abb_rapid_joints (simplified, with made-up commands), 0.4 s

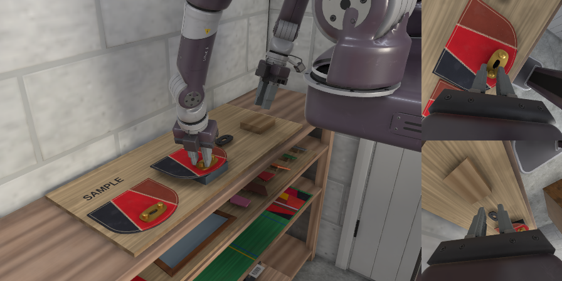R joints 21 22 75 64 -132 -26 51, 405 -242 115, 13 30 -95, -90 44 1, 27. L joints -8 32 78 53 66 20 52, 415 66 66, 9 -33 -94, -96 -28 0, 24. Torso joints 874. Base. Camera -61 722 539, 50 -73 -46, -83 -56 -1
T_ROB_R: MoveAbsJ [20.8,22.1,74.5,64.1,-132.2,-25.9,50.7], v10, fine, tool0;
T_ROB_R: g_MoveTo 27.0;
T_ROB_L: MoveAbsJ [-8.2,32.4,77.6,52.8,65.8,20.3,51.7], v10, fine, tool0;
T_ROB_L: g_MoveTo 23.6;
Set_torso [874.3];
Set_base [0.0,0.0,0.0];

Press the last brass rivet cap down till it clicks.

T_ROB_L: MoveAbsJ [-8.4,31.6,77.2,53.7,65.5,20.3,52.2], v20, fine, tool0;
T_ROB_L: g_MoveTo 28.6;
Set_base [0.1,-0.1,0.0];
